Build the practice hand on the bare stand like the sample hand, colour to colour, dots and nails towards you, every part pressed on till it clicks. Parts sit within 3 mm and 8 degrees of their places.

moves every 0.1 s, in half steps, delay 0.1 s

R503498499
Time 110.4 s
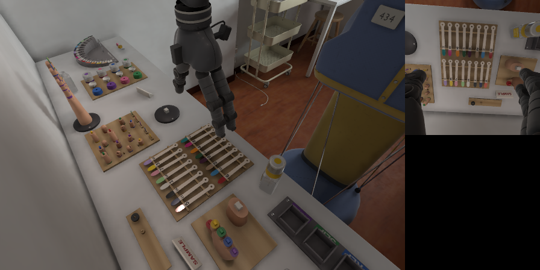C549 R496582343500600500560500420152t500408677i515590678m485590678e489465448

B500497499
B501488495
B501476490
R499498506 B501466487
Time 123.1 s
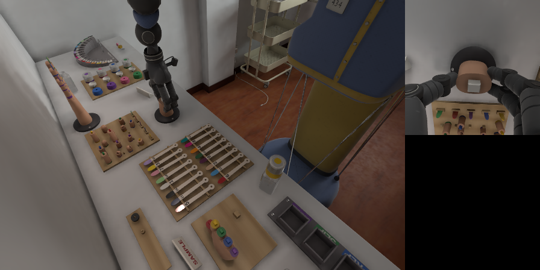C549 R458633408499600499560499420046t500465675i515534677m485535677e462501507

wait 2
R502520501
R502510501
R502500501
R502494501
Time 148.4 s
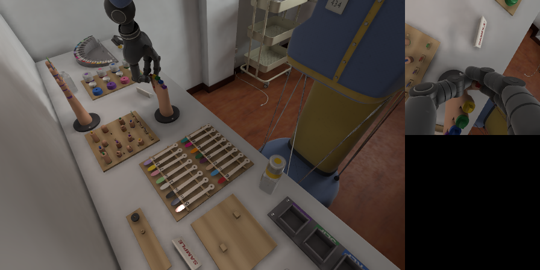C549 R446611420500596527544476587000t500488674i515497672m485523679e469475488

R507496504t500497499i500503500m500502499
R505482503t500497500i500505501m500503500
R503466502t500495501i500518504m500504499
R503452499499498502500t500494502i500519505m500500499
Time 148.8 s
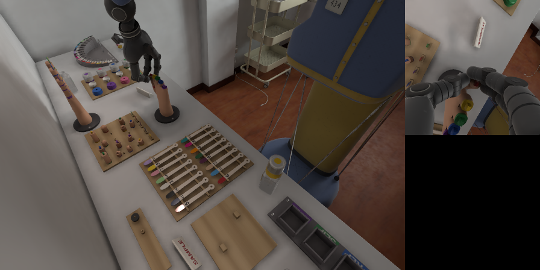C549 R446609420500596527544476587007t500484674i515501673m485525679e470474489

R499442495497494501500t500494502i500516504m500496500
R480436479496484500500e518470501
R457438463494472499500t500498501i500505501m500497500e514472487
R438446448491468499500e508482479
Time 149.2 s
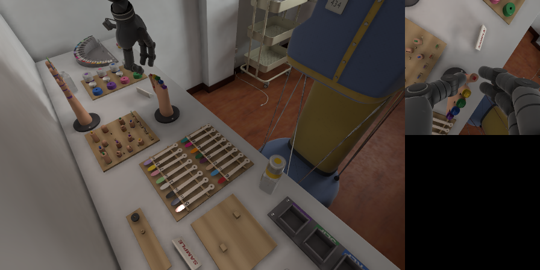C549 R443597417497597524536479591021t500478676i515519677m485523678e473468492

R428458440489466498500e500494472
R423474437488466497500e493502464
R422486436489466496500t500499500
R422504439490466497500
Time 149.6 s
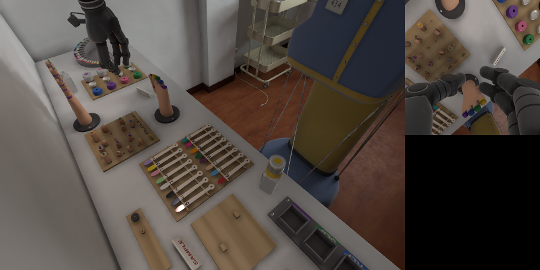C549 R426589404495599515511486598022t500477676i515521677m485522678e474465485

R425522438489466498500e465556464
R431544444489468498500e459572467
R439566453490472497500e458582469
R455582462492476498500e458588476
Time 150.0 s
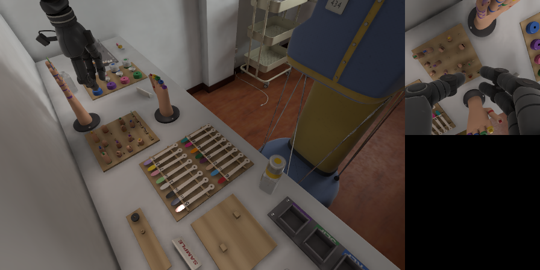C549 R410596391496600507486492599023t500476676i515521678m485522678e469473475

R468594475494480499500e459598488
R483596486494484499500e462598499
R494596494496490500500
R500584500497496501500
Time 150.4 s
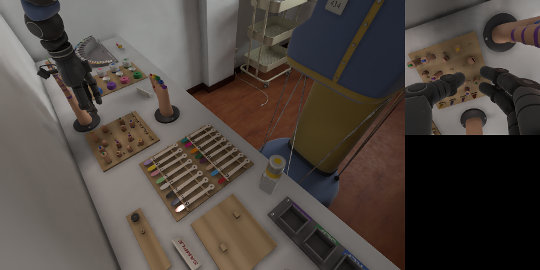C549 R403616386498600503472497596023t500476676i515521678m485522678e461492471

R504574500e479572504
R504554500e483564506
R503540502e488544500
R503516499
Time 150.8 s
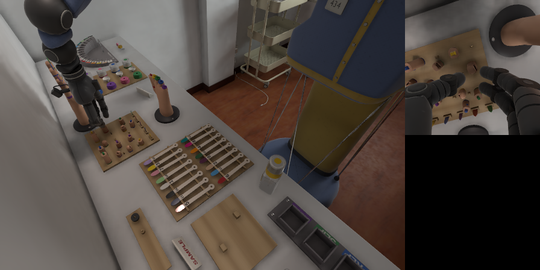C549 R403631386498600502471497596023t500476676i515521678m485522678e457505472

hold
hold
R503498499
R503500499
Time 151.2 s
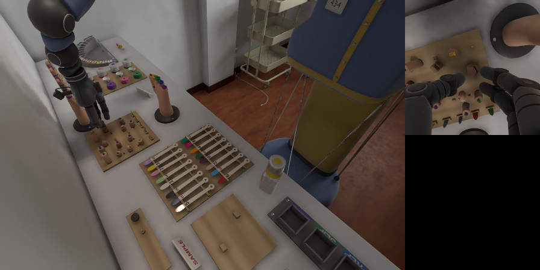C549 R403633386498600502471497596023t500476676i515521678m485522678e456506472

R503506499500498500500
R504514500
R503522502
R502524501
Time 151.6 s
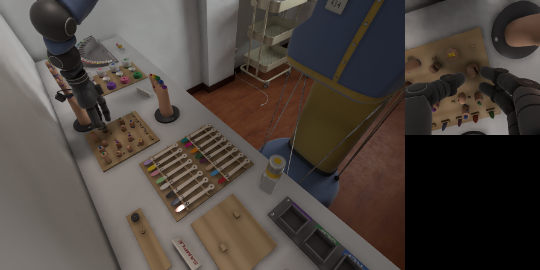C549 R403636386498600502470497595023t500476676i515521678m485522678e456508472

R501518498
R504510498
hold
hold
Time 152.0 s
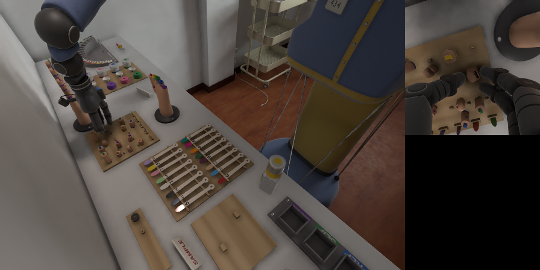C549 R403640386498600502470497595023t500476676i515521678m485522678e455510471

R502496501
Rt500505500i500496500m500495500
hold
Rm500495500
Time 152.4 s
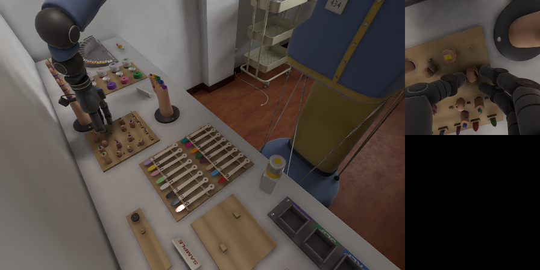C549 R403640386498600502470498595018t500479676i515520678m485520678e455510471

Rt500505500i500496500m500495500
Rt500499500i500501500m500495500
Rt500499500m500495500
Rm500495500
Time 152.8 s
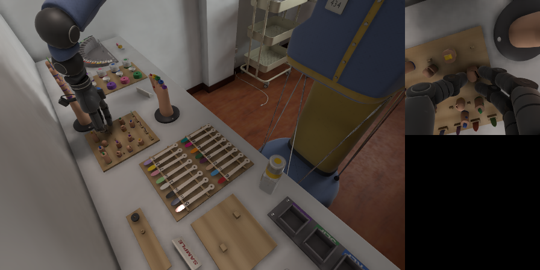C549 R403640386498600502470498595014t500480677i515519678m485514678e455510471

Rm500495500
Rm500495500
Rt500513495i500491497m500492496
Rt500504500i500497500m500498500
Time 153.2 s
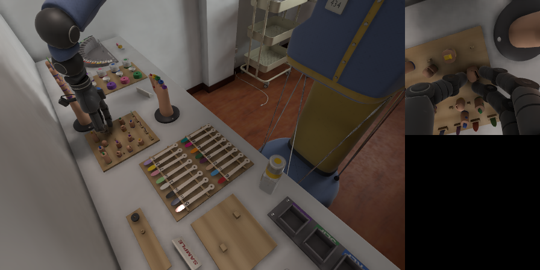C549 R403640386498600502470498595011t500480677i515519678m485508678e455510471

Rt500503499i500497499m500497499
Rt500514494i500486495m500489496
Rt500527485i500476489m500479489
Rt500529483i500473487m500479488
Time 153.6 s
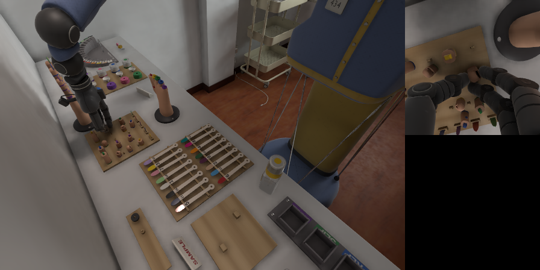C549 R403640386498600502470498595001t500486675i515519678m485500675e455510471

Rt500528485i500471487
R503490499i500470486
R503480499t500526486
R503464499
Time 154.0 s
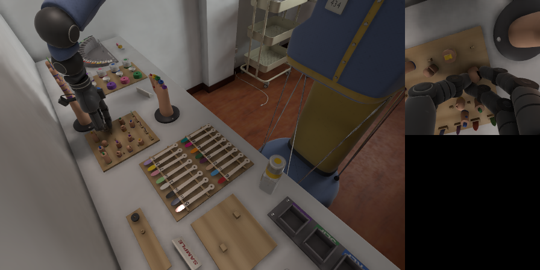C549 R403639386498600502470498595000t500487674i515520678m485496673e455510471

R503446499
R503426499
R503406499
R503398499502504501500
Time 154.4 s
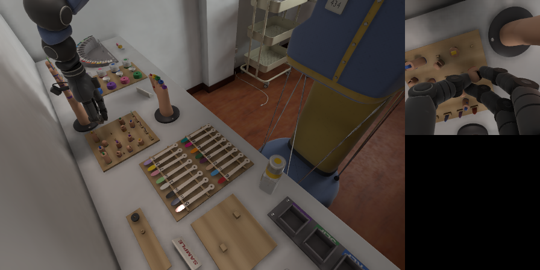C549 R403626386498600502470498595000t500487674i515520678m485496673e457505473

R503402502502512501500e514454496
R505420507502520501500
R505438515503528499500
R506456522504534500500
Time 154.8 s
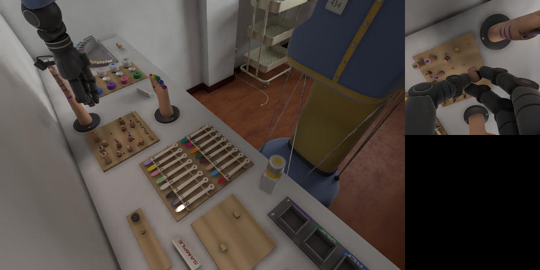C549 R404607387497600503481497598000t500487674i515520678m485496673e460494476

R506470526504536500500e506488506
R508480530503536502500e509478505
R509484533503536502500e506482506
R509488533504536500500e501496510
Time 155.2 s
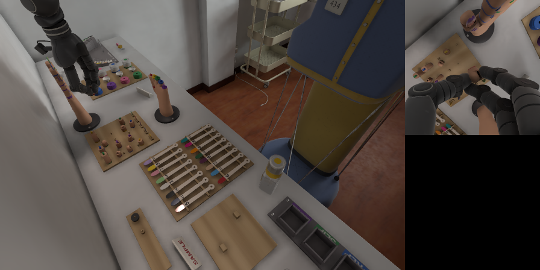C549 R404601393497600506509495599000t500487674i515520678m485496673e462489479

R509496533504536500500
R509500533504536500500i500469485e499506513
R508504535504536500500e504494509
R508506535504536500500e504494509
